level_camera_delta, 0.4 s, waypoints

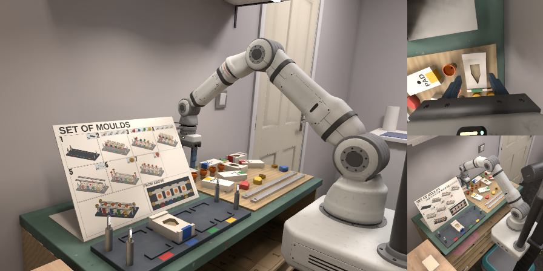R -49 337 1179, 0 100 -1, -73 0 69, 64. Base. Camera 1286, 1 18 98, 100 -6 0

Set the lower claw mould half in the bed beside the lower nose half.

R498543500501500500500 B500500500
